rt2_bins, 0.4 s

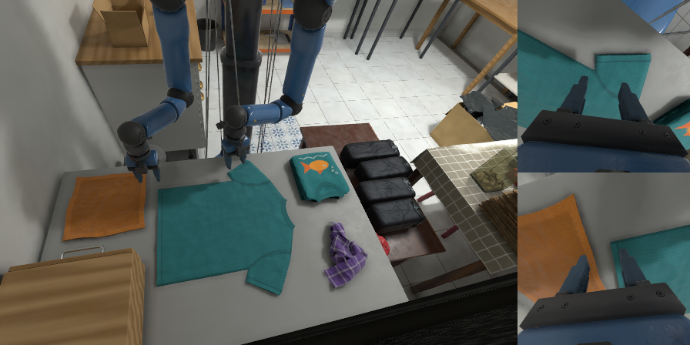R 408 -286 84, 3 0 -100, -21 98 0, 52. L 308 22 96, 7 3 -100, -57 82 -1, 53. Base. Camera 933 63 900, -59 5 -81, -5 99 10

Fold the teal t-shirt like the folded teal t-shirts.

0 129 164 115 127 133 139 125 91 144 107 122 139 163 126 128 128 128
